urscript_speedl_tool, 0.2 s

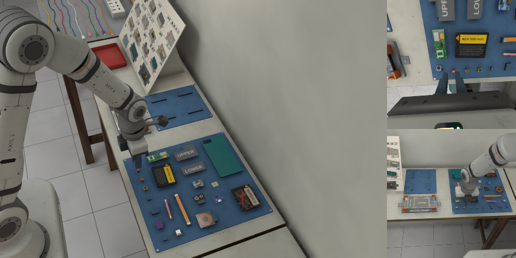R -153 920 771, -1 100 0, 40 0 -92, 17. Camera 965, 1 71 70, 100 -2 0

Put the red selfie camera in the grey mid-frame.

speedl(in_tool([-0.003, 0.024, 0.032, 0.00, 0.00, 0.00]), a=5)
rq_move(216)
